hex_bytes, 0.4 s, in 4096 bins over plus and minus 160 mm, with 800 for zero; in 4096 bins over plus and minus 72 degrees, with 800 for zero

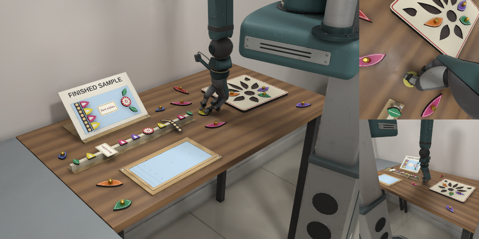R 96 658 1255, -51 80 -32, 68 60 43, 0, tips 45 46 119, 21 45 120, 5 40 64. Base. Camera 671, 0 48 88, 100 0 0

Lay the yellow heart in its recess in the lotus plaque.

82177367E800835843FFF800800800800800800800800800800800800
